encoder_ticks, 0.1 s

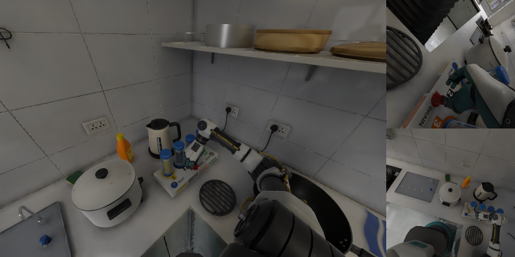R joints 12 58 97 94 -95 -88, 392 -410 898, 16 -3 -99, -11 99 -4, 27, tips 14 26 124, 24 68 125, 6 68 126, -10 40 66, -21 39 60. Torso joints 348. Base. Head -45 34. Camera 64 -63 1467, 57 -59 -58, -71 -71 2
2188,2710,3149,3119,969,1050,27,14,26,124,24,68,125,6,68,126,-10,40,66,-21,39,60,348,0,0,2048,1535,2433

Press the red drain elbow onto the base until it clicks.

2190,2710,3147,3119,969,1049,29,18,24,125,23,69,125,6,68,125,-10,40,66,-21,39,59,347,0,0,2048,1536,2434
